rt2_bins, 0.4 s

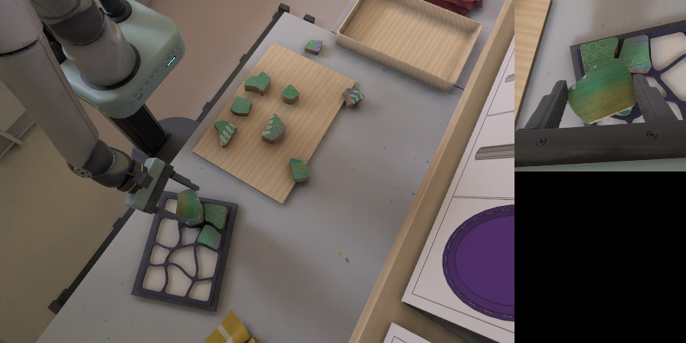R 435 -194 91, 68 16 -72, 23 -97 0, 69. Camera 673 -229 758, -20 26 -94, 85 53 -3

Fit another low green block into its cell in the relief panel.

0 111 74 115 128 129 100 125
